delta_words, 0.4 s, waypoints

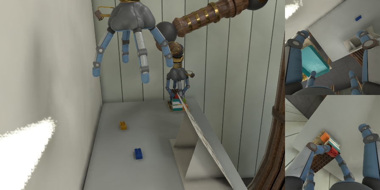R 194 652 1645, 1 100 0, -100 1 -6, 29, tips 0 -23 178, 116 0 177, 0 25 177, -127 0 172. L -34 218 784, 0 100 0, -29 0 96, 195, tips 0 110 179, 110 0 179, 0 -110 179, -110 0 179. Camera 769, -2 37 93, 100 5 0

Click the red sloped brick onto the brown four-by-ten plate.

R up 21 near 1 open 18t500490500i520500489m500509501r494500496 L right 1 tipaway 0
